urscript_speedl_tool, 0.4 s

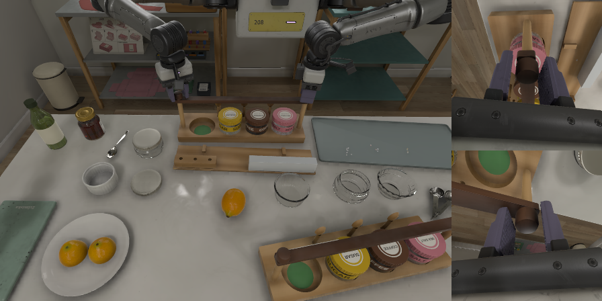R -151 484 684, 0 100 0, -89 0 -45, 34. L 249 485 676, 0 100 0, -23 0 -97, 34. Base. Camera 646, 0 74 68, 100 1 0

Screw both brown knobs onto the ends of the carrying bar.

speedl(in_tool([0.000, 0.000, 0.000, 0.00, 0.00, -0.01]), a=5) # right
rq_move(203) # right
speedl(in_tool([0.000, 0.000, -0.001, 0.00, 0.00, -0.01]), a=5) # left
rq_move(203) # left
set_base([0.000, 0.000, 0.000])
